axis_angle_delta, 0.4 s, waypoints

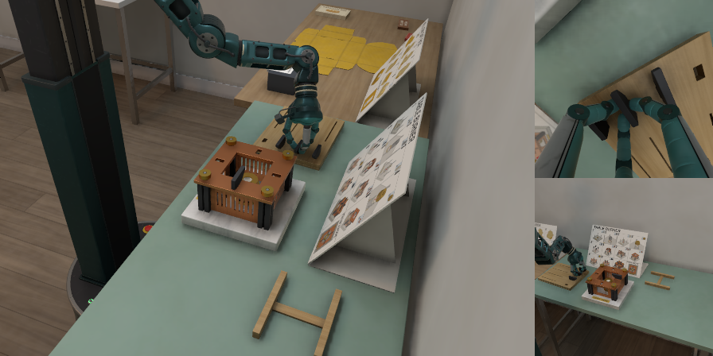R 534 126 40, 0 0 -100, -44 90 0, 15, tips 0 -15 153, 15 9 153, -13 8 153. Base. Camera 758 -937 768, -23 75 -62, 94 33 5

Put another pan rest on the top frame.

position: 0.0 0.0 0.0; rotation: 0.03 -0.10 0.99 0.4; gripper: 0.8; thumb: 0.0 0.9 0.0; index: 0.1 0.0 -0.1; middle: 0.2 -0.2 0.0
base: 0.0 0.0 0.0
